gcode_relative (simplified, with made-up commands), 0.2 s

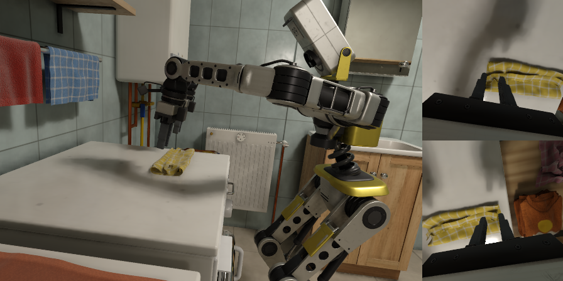R 577 -48 941, 17 -3 -99, -15 -99 1, 26. L 604 180 941, 17 -4 -98, -22 -98 0, 26. Base. Camera 533 914 1120, -9 -97 -22, -99 7 8

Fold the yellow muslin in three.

T1 G91 G1 X-1.9 Y0.1 Z4.9 A-0.1 B-1.3 C0.0 S26.2
T2 G91 G1 X-1.4 Y-0.1 Z4.3 A-0.4 B-1.0 C0.0 S25.8
